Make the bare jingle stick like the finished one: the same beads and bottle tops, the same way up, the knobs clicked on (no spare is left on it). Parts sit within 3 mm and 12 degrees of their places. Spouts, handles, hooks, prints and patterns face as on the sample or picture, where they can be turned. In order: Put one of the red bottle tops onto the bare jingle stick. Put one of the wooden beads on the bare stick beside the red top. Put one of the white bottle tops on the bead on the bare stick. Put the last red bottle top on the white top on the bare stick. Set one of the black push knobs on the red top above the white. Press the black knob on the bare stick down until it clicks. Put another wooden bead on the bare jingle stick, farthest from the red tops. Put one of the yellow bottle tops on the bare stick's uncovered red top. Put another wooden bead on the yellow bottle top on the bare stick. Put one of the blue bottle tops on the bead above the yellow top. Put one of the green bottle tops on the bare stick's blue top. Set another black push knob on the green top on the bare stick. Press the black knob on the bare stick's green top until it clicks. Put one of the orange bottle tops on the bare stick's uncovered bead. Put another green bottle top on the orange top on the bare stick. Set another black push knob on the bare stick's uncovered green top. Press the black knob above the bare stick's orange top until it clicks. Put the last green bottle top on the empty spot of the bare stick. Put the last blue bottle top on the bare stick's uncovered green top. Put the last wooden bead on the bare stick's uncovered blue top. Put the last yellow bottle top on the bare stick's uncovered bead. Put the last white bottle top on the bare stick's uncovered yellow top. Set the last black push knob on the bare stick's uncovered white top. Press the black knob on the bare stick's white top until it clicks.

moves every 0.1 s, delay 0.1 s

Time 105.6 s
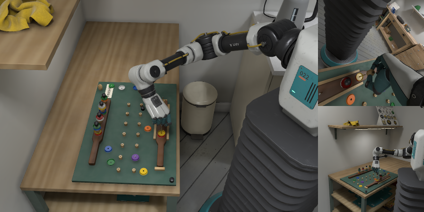C545 R503733458500600500566500424007t518531607i518561608m506545563r490543556l478542551e552678513

hold
R501501501
R502504503
R502506504
R501505501
R501504498
R500504496
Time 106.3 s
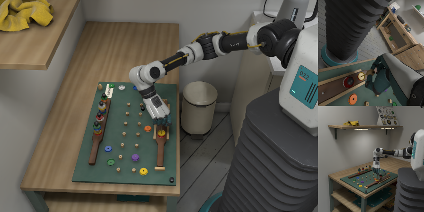C545 R503735459500600500565500424007t518531607i518561608m506545563r490543556l478542551e553679513

R500505497
R500506498
R501509500
R501513500
R501517500
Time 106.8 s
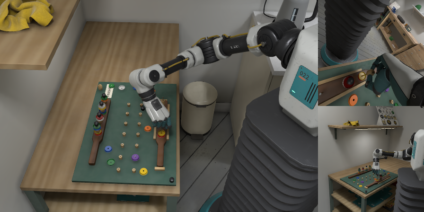C545 R503739458500600500566500424007t518531607i518561608m506545563r490543556l478542551e554683510

R501519499
R501519499
R501517499
R500511499
R500505499
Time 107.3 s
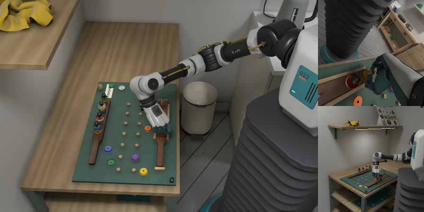C545 R503748458500600500565500424007t518531607i518561608m506545563r490543556l478542551e556689505

hold
hold
hold
Rt500503499i501496499
Rt499500500i500499500
Rt500498500i500502500
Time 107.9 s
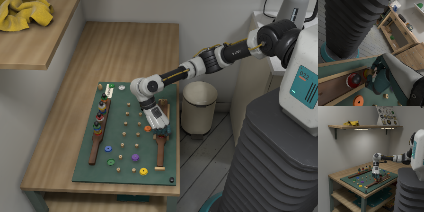C545 R503749458500600500566500424008t518531607i518562608m506545563r490543556l478542551e556690505

Rt500495501i499504499
Rt499489499i499511499m500499503r500499502l500499501
Ri499512499m500499506r500497503l501498505
Rt499494500i499508500m500500506r500498506l500499503
Rt499498500m500500506r500499504l501498505
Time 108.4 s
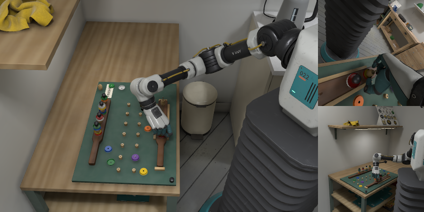C545 R503749458500600500566500424025t517519606i517575607m506544569r490540560l478540555e556690505

Rm500500505
Rr500500502l501499504
R501496499i500499500m500500502r500500502l500500502
R500491499r500500502l500500502
R494488497500503500500r500500502
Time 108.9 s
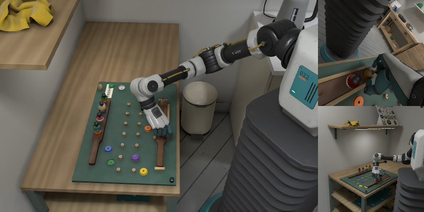C545 R503748458500600500565500424025t516519606i516574608m506544574r490540564l479539559e556689505

R483491494500509500500r500500502
R473496491500515500500
R468500490500518500500
R467502490500519500500
R469502490500520500500
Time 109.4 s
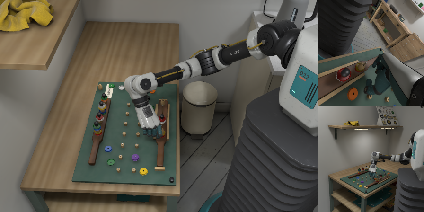C545 R491747455500600500547500412025t516519606i516574608m506544574r490540566l479539560e551690499

R471502491500520500500
R472502491500520501500
R472502491500520501500
R473503492500520501500
R473502492500520501500
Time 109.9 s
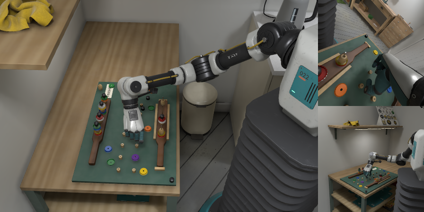C545 R477749451501600500516500401025t516519606i516574608m506544574r490540566l479539560e547692492

R473503491500520501500
R472502491500520500500
R472503491500520500500
R471502491500520501500
R471503491501520501500
